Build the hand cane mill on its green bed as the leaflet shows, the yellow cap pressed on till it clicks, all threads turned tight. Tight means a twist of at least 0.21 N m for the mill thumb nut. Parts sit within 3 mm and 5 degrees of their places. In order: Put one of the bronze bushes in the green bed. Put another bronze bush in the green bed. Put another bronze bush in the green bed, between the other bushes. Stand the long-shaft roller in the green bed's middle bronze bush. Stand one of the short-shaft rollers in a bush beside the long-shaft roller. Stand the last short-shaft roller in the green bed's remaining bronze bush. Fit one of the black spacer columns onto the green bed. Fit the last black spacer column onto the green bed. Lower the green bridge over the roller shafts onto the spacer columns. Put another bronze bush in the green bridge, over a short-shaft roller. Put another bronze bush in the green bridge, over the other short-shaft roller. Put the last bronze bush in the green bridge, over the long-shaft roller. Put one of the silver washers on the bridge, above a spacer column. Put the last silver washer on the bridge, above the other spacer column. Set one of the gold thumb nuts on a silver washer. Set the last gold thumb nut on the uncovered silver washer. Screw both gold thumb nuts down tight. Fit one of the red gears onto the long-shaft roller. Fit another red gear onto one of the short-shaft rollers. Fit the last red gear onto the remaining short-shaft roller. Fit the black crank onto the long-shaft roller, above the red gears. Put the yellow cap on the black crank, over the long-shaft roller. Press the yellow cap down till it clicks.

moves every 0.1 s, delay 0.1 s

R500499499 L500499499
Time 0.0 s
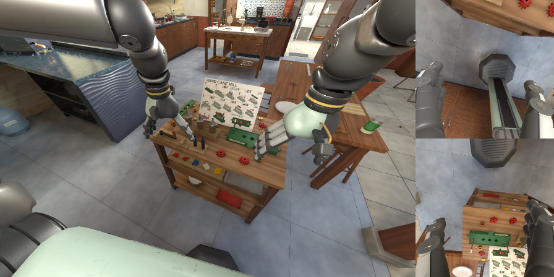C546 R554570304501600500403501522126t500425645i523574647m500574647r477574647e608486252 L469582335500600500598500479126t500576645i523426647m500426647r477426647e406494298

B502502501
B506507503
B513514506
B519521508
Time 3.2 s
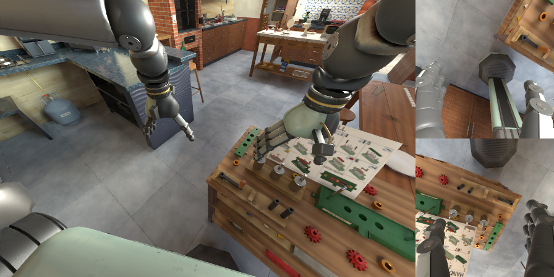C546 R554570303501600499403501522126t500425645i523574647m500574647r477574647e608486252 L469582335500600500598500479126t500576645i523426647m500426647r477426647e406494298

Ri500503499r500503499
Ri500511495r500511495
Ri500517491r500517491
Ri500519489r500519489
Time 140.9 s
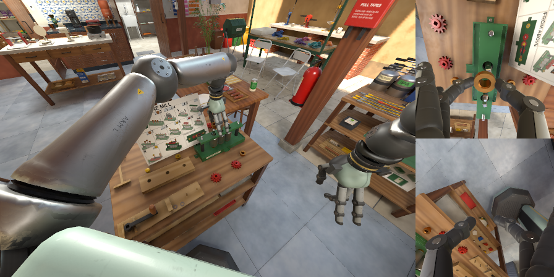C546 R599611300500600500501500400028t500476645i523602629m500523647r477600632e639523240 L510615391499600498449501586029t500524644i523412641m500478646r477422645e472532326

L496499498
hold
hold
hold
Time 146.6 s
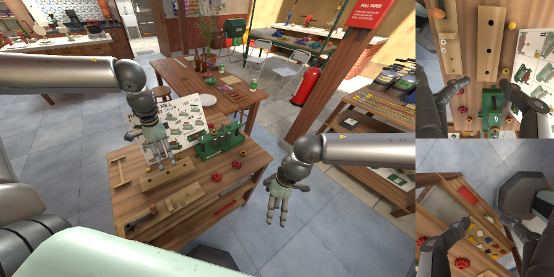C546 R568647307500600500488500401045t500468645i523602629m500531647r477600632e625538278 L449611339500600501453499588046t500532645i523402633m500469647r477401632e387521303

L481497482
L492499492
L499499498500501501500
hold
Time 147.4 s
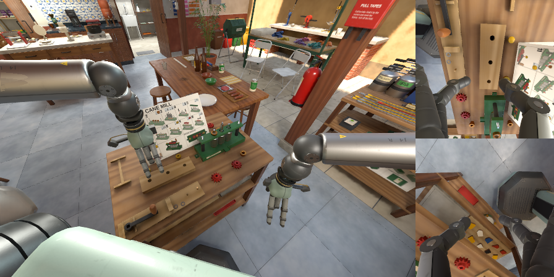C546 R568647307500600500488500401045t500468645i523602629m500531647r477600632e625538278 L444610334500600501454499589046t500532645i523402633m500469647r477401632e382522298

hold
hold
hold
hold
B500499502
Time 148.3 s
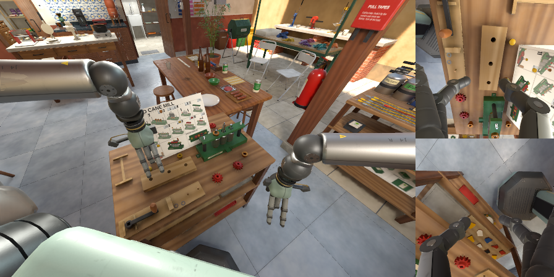C546 R569646307500600500488500401045t500468645i523602629m500531647r477600632e625537276 L444611335500600501454500589046t500532645i523402633m500469647r477401632e384522300

B511465546
B513460554
B515455560
B517450566
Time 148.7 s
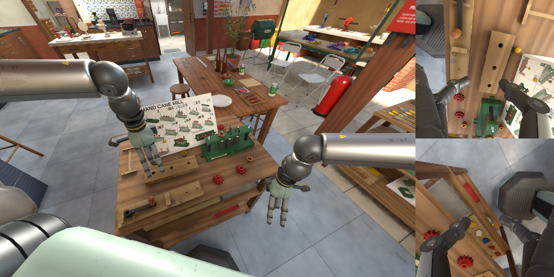C546 R568647307500600500488500401045t500468645i523602629m500531647r477600632e625538278 L444610335500600501454499589046t500532645i523402633m500469647r477401632e383522299

B519446573
R502500499 B520444575
B521442578
B521441580
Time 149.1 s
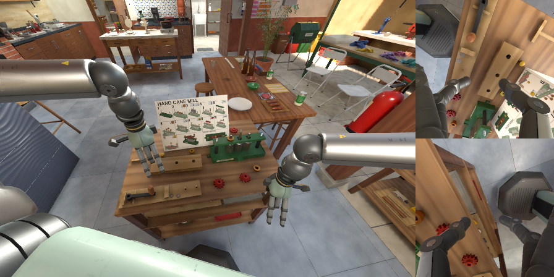C546 R568647307500600500488500401045t500468645i523602629m500531647r477600632e625538278 L444610335500600501454499589046t500532645i523402633m500469647r477401632e383522299

B521441581
B520441579
B520443577
B519447572
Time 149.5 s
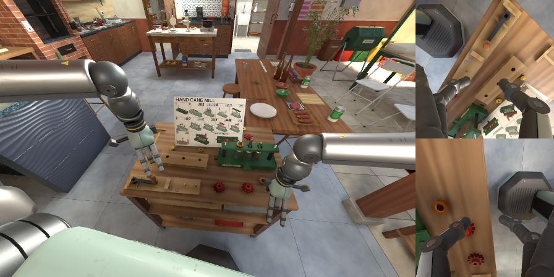C546 R568647307500600500488500401045t500468645i523602629m500531647r477600632e625538278 L444610335500600501454499589046t500532645i523402633m500469647r477401632e382522299

B517451567
B516454562
B514459555
B511465546
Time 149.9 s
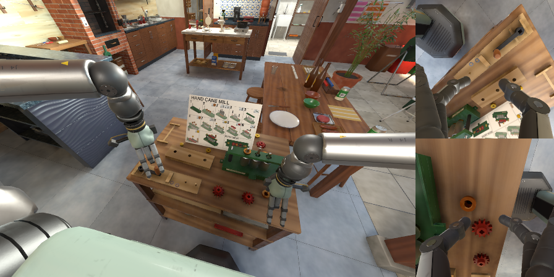C546 R568647307500600500488500401045t500468645i523602629m500531647r477600632e623538275 L444610335500600501454499589046t500532645i523402633m500469647r477401632e382522301

B509471539
B506478530
B504485520
B502492510
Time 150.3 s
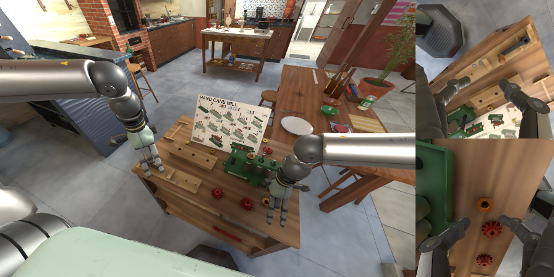C546 R568647307500600500488500401045t500468645i523602629m500531647r477600632e624537277 L444610334500600501454499589046t500532645i523402633m500469647r477401632e382522298

hold
hold
hold
L500499499
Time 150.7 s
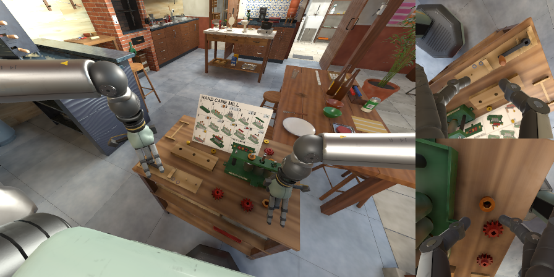C546 R568647307500600500488500401045t500468645i523602629m500531647r477600632e625537277 L444610335500600501454499589046t500532645i523402633m500469647r477401632e383522298

hold
hold
hold
hold
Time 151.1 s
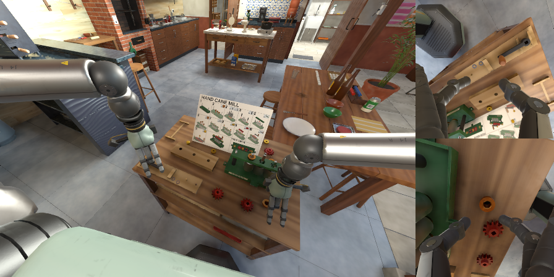C546 R568647307500600500488500401045t500468645i523602629m500531647r477600632e625538277 L444610335500600501454499589046t500532645i523402633m500469647r477401632e383522298

R501497498500508500500
R502497496500515500500
R502505496500514500500
R502512497500511500500
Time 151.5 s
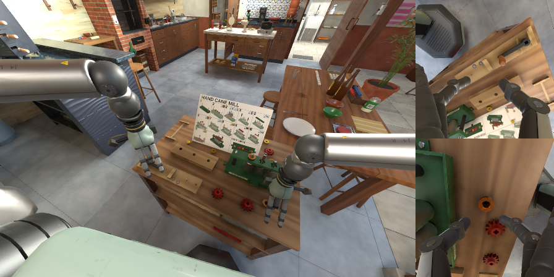C546 R569647306500600500473500404045t500468645i523602629m500531647r477600632e626539277 L444610335500600501454499589046t500532645i523402633m500469647r477401632e383522298

R501510498
R501503499500502500500
hold
hold
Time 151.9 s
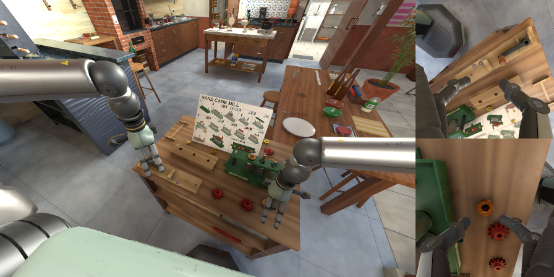C546 R569650306500600500467500406045t500468645i523602629m500531647r477600632e626540277 L444610335500600501454499589046t500532645i523402633m500469647r477401632e383522298

R501513498
R502526497
R501526497
R501519498
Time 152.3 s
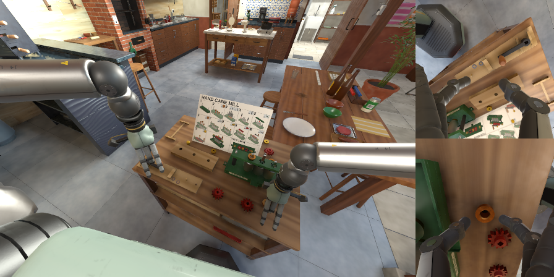C546 R570657305500600500467500406045t500468645i523602629m500531647r477600632e626544278 L444610335500600501454499589046t500532645i523402633m500469647r477401632e383522298

R500510499
R500502499
hold
Rt500502500m500498500r500503497
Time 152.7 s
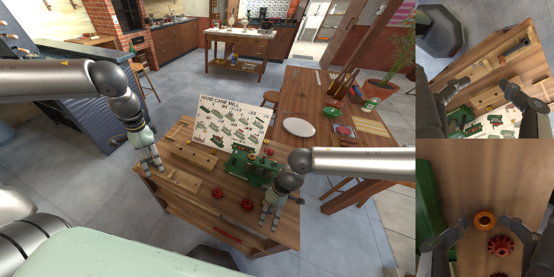C546 R570661305500600500467500406045t500468645i523602629m500531647r477600632e625548279 L444610335500600501454499589046t500532645i523402633m500469647r477401632e383522298

Rt500505500m500494500
Rt500509500m500491500
Rm500496500r500503497
Rt500505499m500493498r500502498
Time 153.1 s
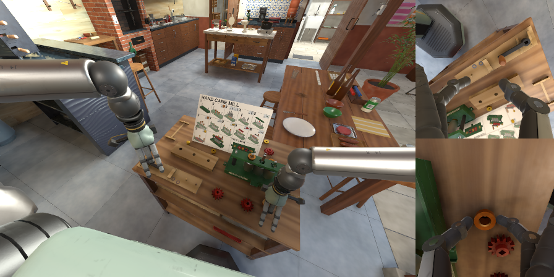C546 R570661305500600500467500406033t500474645i523602629m500525647r477599632e625548279 L444610335500600501454499589046t500532645i523402633m500469647r477401632e383522298

Rt500509497i500497503m500485495r500499500
Rt500514495i500493505m500476491r500497502
Rt500515495i500493506m500477491r500495504
Rt500516495i500494505m500476491r500496503
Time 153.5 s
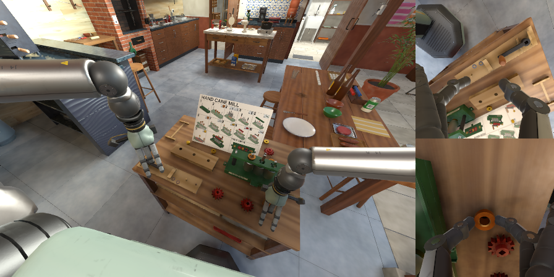C546 R570661305500600500467500406029t500475644i523598633m500522646r477594637e625548279 L444610335500600501454499589046t500532645i523402633m500469647r477401632e383522298

Ri500493505r500497502
hold
Ri500495503
Ri500494504r500501499
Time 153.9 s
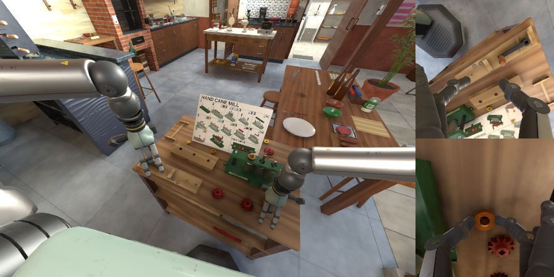C546 R570661305500600500467500406029t500476645i523590639m500522646r477587641e625548279 L444610335500600501454499589046t500532645i523402633m500469647r477401632e383522298

Ri500493504
hold
hold
Ri500497501
hold
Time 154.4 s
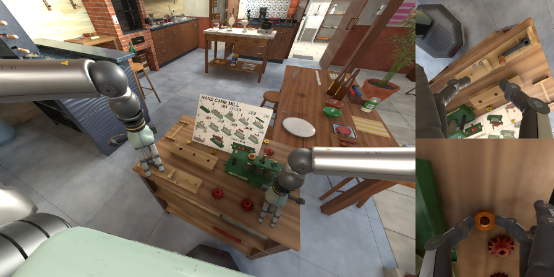C546 R570661305500600500467500406029t500476645i523580644m500522646r477585643e625548279 L444610335500600501454499589046t500532645i523402633m500469647r477401632e383522298

Ri500497501
Ri500497501
hold
R501491501e498491501
R502475504
R502461509
R504452514500501500500
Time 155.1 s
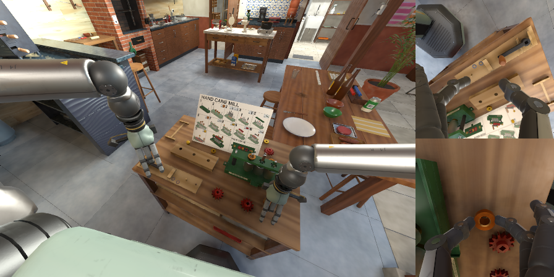C546 R570653307500600500467500406029t500476645i523578645m500522646r477585643e626541277 L444610335500600500454499589046t500532645i523402633m500469647r477401632e383522298

R506451519500502500500
R507450524500502500500
R508452526500502500500e494473497
R508453528500503500500e490473500
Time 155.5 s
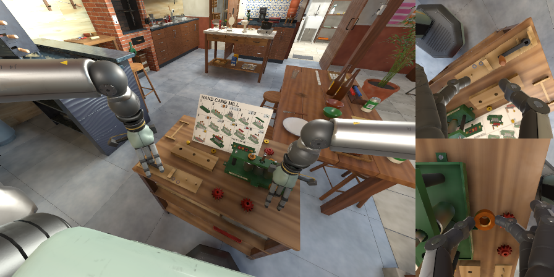C546 R573632316500600500465500406029t500476645i523578645m500522646r477585643e625529274 L444610335500600501454499589046t500532645i523402633m500469647r477401632e383522298

R509457531500503500500
R510463536500503500500
R510473536500503500500e480480511
R508485529500503500500e481483510
